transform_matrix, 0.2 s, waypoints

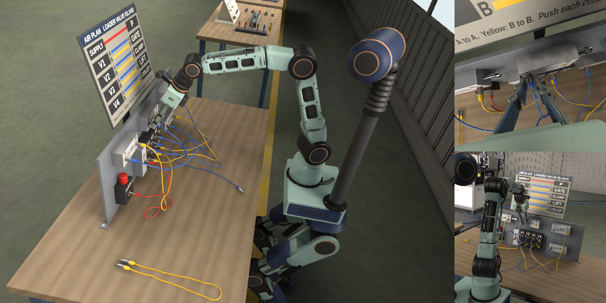R 635 68 248, 48 -2 -88, -1 -100 1, 19. Base. Camera 275 1144 955, 6 -81 -59, -98 -15 11
matrix: 0.878 -0.012 0.479 0.635 -0.005 -1.000 -0.015 0.068 0.479 0.011 -0.878 0.248; gripper: 0.019
base: 0.000 0.000 0.000

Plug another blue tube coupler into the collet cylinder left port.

matrix: 0.878 -0.012 0.479 0.635 -0.005 -1.000 -0.015 0.068 0.479 0.010 -0.878 0.248; gripper: 0.025
